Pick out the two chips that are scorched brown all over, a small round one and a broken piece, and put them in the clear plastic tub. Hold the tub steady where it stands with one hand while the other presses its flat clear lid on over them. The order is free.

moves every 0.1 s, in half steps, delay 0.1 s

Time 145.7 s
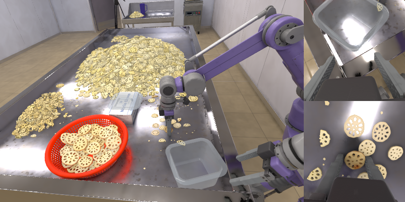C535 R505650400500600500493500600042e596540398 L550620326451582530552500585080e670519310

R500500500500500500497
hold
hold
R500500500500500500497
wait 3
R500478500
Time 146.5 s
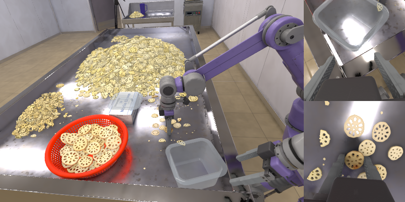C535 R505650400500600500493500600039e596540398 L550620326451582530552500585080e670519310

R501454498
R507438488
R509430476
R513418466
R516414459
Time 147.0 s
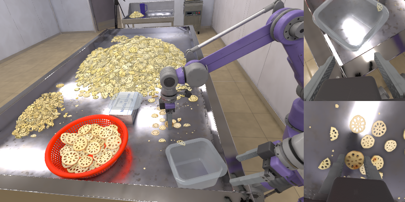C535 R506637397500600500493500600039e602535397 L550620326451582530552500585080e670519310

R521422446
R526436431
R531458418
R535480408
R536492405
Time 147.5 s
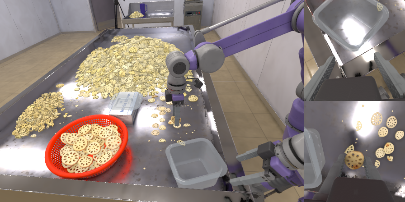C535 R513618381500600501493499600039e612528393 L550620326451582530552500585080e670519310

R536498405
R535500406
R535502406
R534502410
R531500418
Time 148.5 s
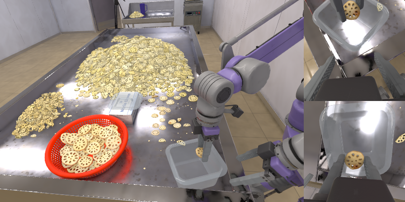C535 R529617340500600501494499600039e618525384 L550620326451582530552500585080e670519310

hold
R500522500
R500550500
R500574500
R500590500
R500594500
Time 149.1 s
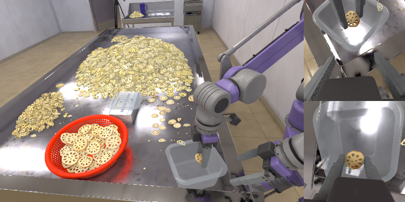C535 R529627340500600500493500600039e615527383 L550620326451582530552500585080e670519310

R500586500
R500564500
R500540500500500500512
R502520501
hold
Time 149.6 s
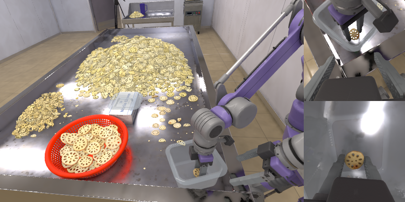C535 R529647340500600500493500600039e607533379 L550620326451582530552500585080e670519310

R500500500
hold
hold
R500476500
R500450500
R500426500
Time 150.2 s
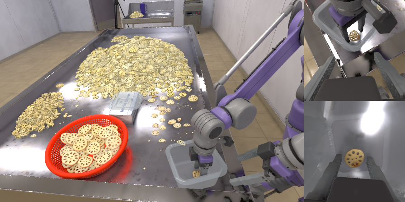C535 R529646340500600500493500600051e608533379 L550620326451582530552500585080e670519310

R500410500
R499402504
R498404512500502500500
R490428539500512500500
R482456566500522500500
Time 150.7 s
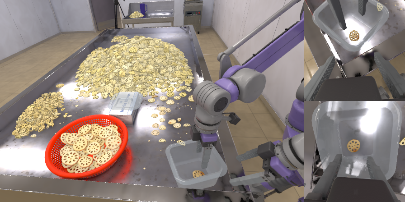C535 R528622341500600500494500600051e617526384 L550620326451582530552500585080e670519310

R474482584500528500500
R473500594500532500500
R471508598500532500500
R471510598500532500500
R471508598500532500500
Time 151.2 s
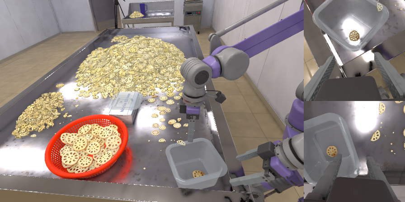C535 R522617364500600500520500598051e618525390 L550620326451582530552500585080e670519310

R473508599502532501500
R473508599502532501500
R471508598500532500500
R471508598500532500500
R471508598502532501500
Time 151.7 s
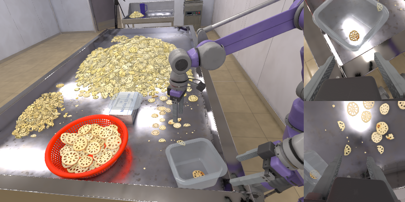C535 R514619391500600500549500587051e613527396 L550620326451582530552500585080e670519310

R471508598502532501500
R471508598500532500503
R473508599500532500500
R473508599502532501500
R472508596502532501500
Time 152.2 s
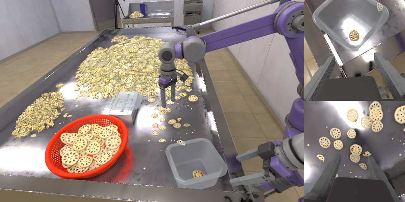C535 R506621418501600499574500568054e605533403 L550620326451582530552500585080e670519310

R472508596502532501500
R471508598502532501500
R471510598500532500500
R472516596500532500500
R473526594502532501500
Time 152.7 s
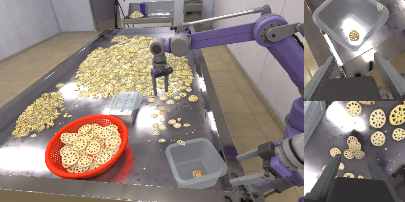C535 R498623445501600500591499542054e595543414 L550620326451582530552500585080e670519310

R476540587501524503500
R478554580499514502500
R480564569500506500500
R483566556
R490552537502500501500
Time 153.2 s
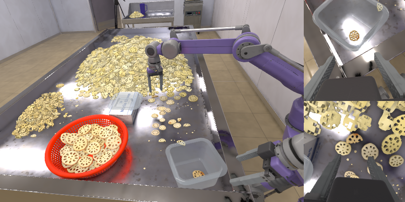C535 R491636469500600499597500524054e585563426 L550620326451582530552500585080e670519310

R493534523
R498516512
hold
hold
hold
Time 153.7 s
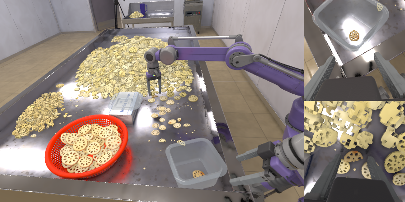C535 R490644475500600500597500524054e583571429 L550620326451582530552500585080e670519310

R498506499504500501500
R498514499506500502500
R500518500508500501500
R500516500508500501500
R500516500507500503500
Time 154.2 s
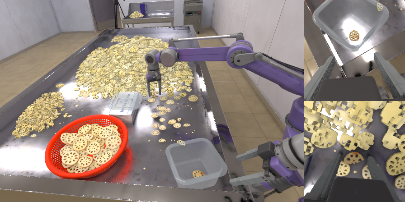C535 R490647475499600504597500524054e583569428 L550620326451582530552500585080e670519310

R500514500506500502500
hold
hold
R500500500500500500497
hold
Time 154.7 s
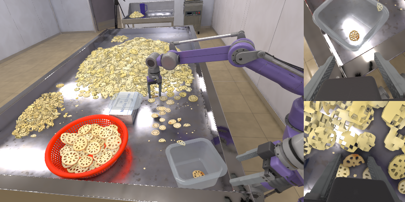C535 R490649475498600508597500524054e584567427 L550620326451582530552500585080e670519310

R500500500500500500497
hold
R500500500500500500497
hold
R500500500500500500497
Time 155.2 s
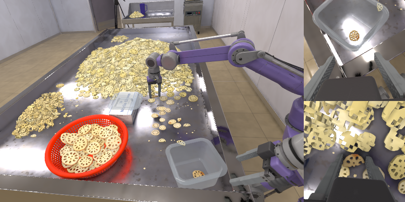C535 R490649475498600508597500524046e584567427 L550620326451582530552500585080e670519310

hold
R500500500500500500497
hold
hold
R500500500500500500497
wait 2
R498478499
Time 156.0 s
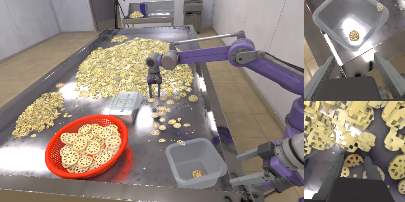C535 R490649475498600508597500524040e584567427 L550620326451582530552500585080e670519310

R500456496
R505442476
R509434454
R513426438
R515424431
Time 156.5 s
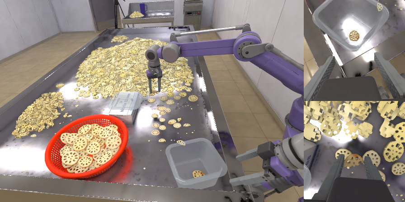C535 R491633466498600508597500524040e588556421 L550620326451582530552500585080e670519310

R517430421
R517438415
R518452406501492498500
R520466401499484497500
R521482399496480499500
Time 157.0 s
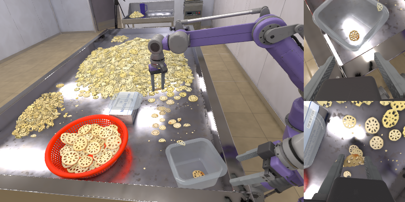C535 R496619444498600509596499528040e595543412 L550620326451582530552500585080e670519310

R522494397496480499500
R521498394498480499500
R521500393499480497500
R521500393497480497500
R521500394496482499500
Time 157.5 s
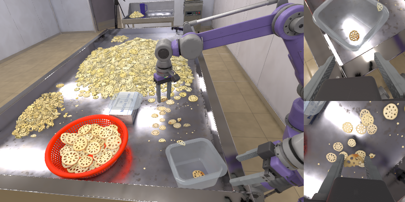C535 R502617415498600507589499546040e604533402 L550620326451582530552500585080e670519310

R523500395496482499500
R523500395497480497500
R523500395497480497500
R521500394496480499500
R521500394496480499500
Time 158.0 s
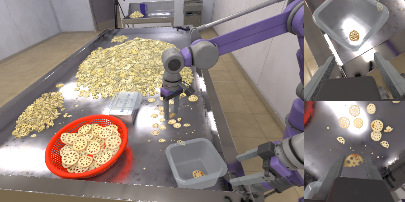C535 R508617386499600504579499562040e609529394 L550620326451582530552500585080e670519310

R523500395496480499500
R523500393496480499500
R521500394496482499500
R520500401498482499500
R519500409499482497500
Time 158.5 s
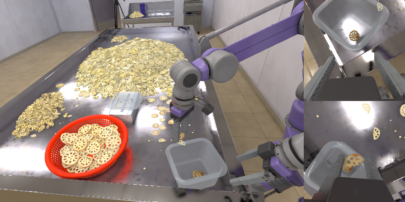C535 R514617357499600501566500575040e611529387 L550620326451582530552500585080e670519310

R515500431499488497500
R509500454498492499500
R504500478
hold
R500500500498500499500
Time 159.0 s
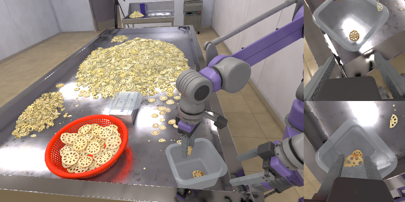C535 R518617343500600501559499581040e611530383 L550620326451582530552500585080e670519310

hold
R500504500
R500524500
R500548500
R500572500
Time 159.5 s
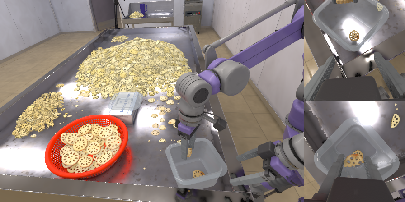C535 R518621343500600500559500581040e610530382 L550620326451582530552500585080e670519310

R500588500
R500592500
R502586501
R502566501
R500542500500500500512
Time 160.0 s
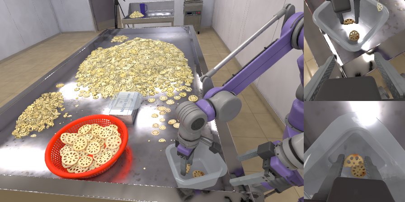C535 R518645343500600500559500581040e602537379 L550620326451582530552500585080e670519310

R500520500
hold
hold
hold
hold
R500476500
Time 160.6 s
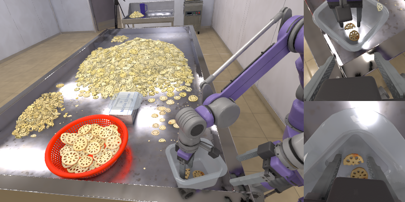C535 R518648343500600500559500581052e601538379 L550620326451582530552500585080e670519310

R500448500
R500424500
R499408502
R496400505
R491404514
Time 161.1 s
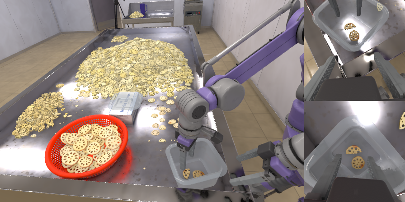C535 R518629344500600500559500581052e606533381 L550620326451582530552500585080e670519310

R476428540502494505500
R459456570505488510497
R447482585506484513500
R443498589505484515500
R443502589505486515500
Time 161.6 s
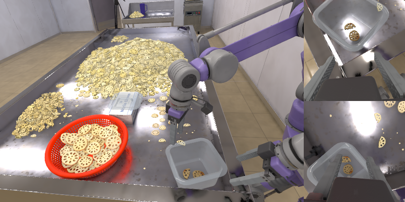C535 R508615359493600502551502586049e610530386 L550620326451582530552500585080e670519310

R444502590506486513497
R444502590506486513500
R444502592506486513500
R444502590506484513500
R443502589506484513497 L497502501
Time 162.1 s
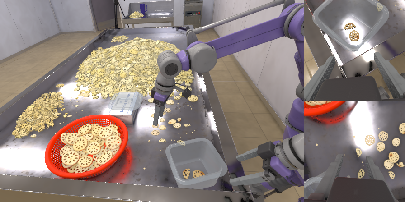C535 R492616384480598505538503592046e606532392 L550620326451582530552500585080e670519310

R443502589506486513500 L488516510
R443502589506486513500 L476528519
R443502589506486513500 L472528517
R444502590506486513497 L478524513
R445502588505486515500 L483520511
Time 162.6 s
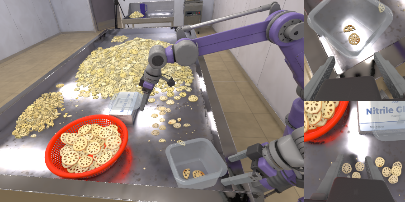C535 R474616411467594506523502597040e597539400 L545626330451582530552500585080e658516309

R445502588505486515500 L488516510500500500497
R445508588504486512500 L493510506
R446514586504486512500
R450524582 L500500500500500500497
R458530572501498503497
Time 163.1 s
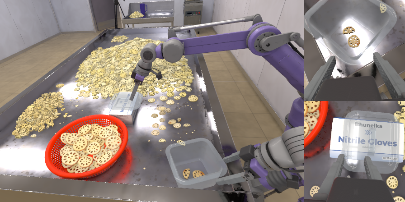C535 R461619433457590505511500599040e590548408 L543628331451582530552500585074e653516308

R469528553502500501497 L499500497500500500497
R481522533502500501497
R491510514 L500500500500500500497
R499502504
hold
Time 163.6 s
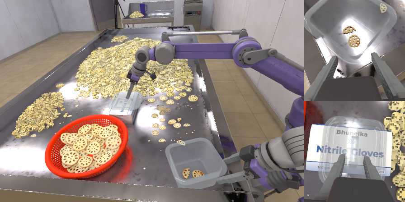C535 R455624443457590505511500599037e582562414 L543628331451582530552500585068e653516309

L500500500500500500497
hold
hold
R489514500499498502500
R483528500
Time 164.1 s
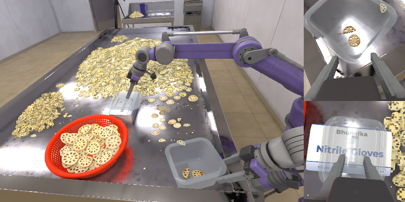C535 R455625443457590505511500599037e582561414 L543628331451582530552500585065e653516309

R485530501500498500500
R491522501
R498512499
hold
hold
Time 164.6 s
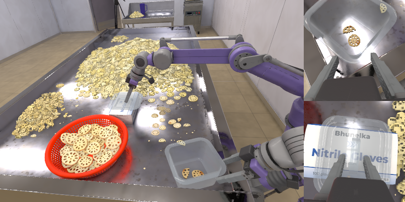C535 R452631443456590504510500600037e580567415 L543628331451582530552500585065e653516309

R499500502500500500463
hold
hold
hold
hold
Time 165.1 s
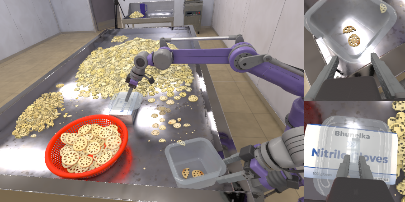C535 R452630443456590504509500600017e580567415 L543628331451582530552500585065e653516309

hold
R503480497
R507458492
R516438476
R528430459
R542444441500496500500
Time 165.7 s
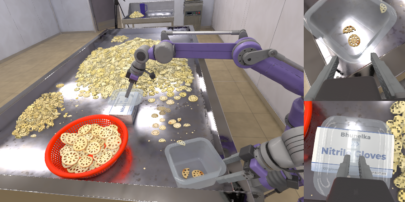C535 R454620440456590504510500600017e582562413 L543628331451582530552500585065e653516309

R552466425500494500500
R559484418500492500500
R562496415501490498500
R562500415499490497500
R560500414498492499500
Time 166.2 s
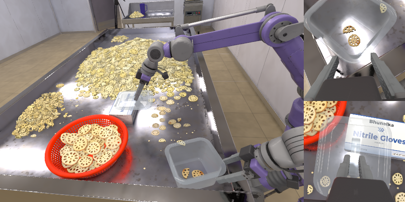C535 R470614419456590502503499600017e597540404 L543628331451582530552500585065e653516309

R560500414498492499500
R560500414501490498500
R560500414501490498500
R560500414498490499500
R560500414498492499500
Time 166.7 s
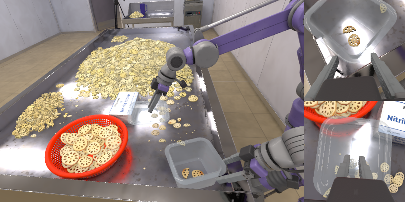C535 R487614395456590498494500600017e612528397 L543628331451582530552500585065e653516309

R560498414500492500500
R560498414500490500500
R560500414500490500500
R560500414499490497500
R562500415499490497500
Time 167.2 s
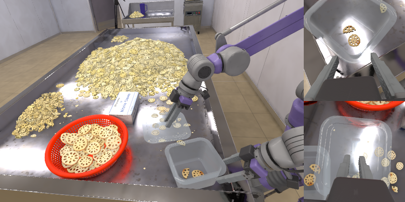C535 R504614371456590494486499599017e625521394 L543628331451582530552500585065e653516309

R560500414500490500500
R560502416500492500500
R558508421498494499500
R551514427498494499500
R538516446
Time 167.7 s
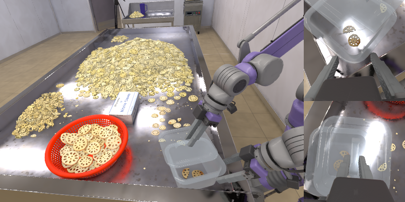C535 R520615349457590491478500598017e633519393 L543628331451582530552500585065e653516309

R524514466
R512508485
hold
R500500500
hold
R498502499
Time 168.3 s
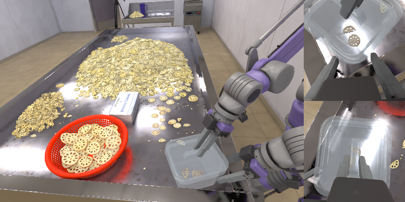C535 R525618342458590490477500597017e634519392 L543628331451582530552500585065e653516309

R492508503501500503500
R486514508502498505500
R489516507503498503500
R497516503503500503500 L497498501
R499512502
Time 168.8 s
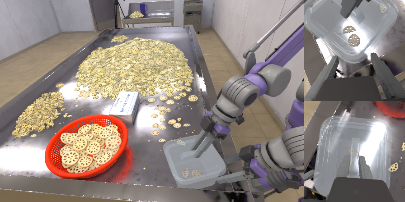C535 R523620343456589491476498597017e632519391 L543628331451582530552500585065e653516309

R501506498
R505504498
R508504495 L499500502500500500497
R511504493 L499500502500500500496
R509504493
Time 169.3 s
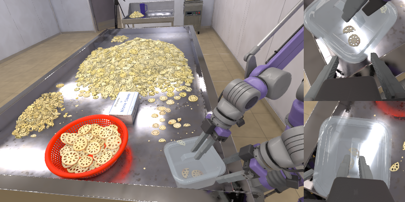C535 R524622342455589491477498597017e632519391 L543628331451582530552500585062e653516308

R508508495 L498500499500500500497
R507510494501500498500
R506510496499500497500 L495498502
R503514497498500495500
R503516497 L495498502
